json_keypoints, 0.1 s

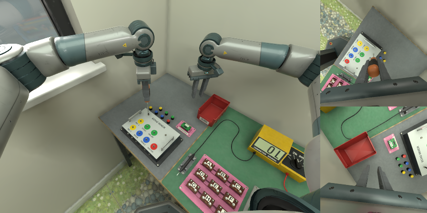R 604 -312 124, 1 0 -100, 1 100 0, 30. L 587 -53 188, 0 0 -100, 99 -15 0, 29. Base. Head -12 49. Camera 132 -18 633, 64 -13 -75, -21 -98 0
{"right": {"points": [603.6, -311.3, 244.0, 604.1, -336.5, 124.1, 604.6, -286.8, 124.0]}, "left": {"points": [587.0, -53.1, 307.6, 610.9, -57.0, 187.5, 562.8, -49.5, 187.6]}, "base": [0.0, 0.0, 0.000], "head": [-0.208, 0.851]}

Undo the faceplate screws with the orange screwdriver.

{"right": {"points": [604.0, -311.4, 243.8, 604.5, -336.6, 123.9, 604.9, -286.9, 123.7]}, "left": {"points": [586.5, -53.0, 309.5, 596.3, -54.6, 189.5, 576.5, -51.5, 189.5]}, "base": [0.0, 0.1, 0.000], "head": [-0.206, 0.851]}
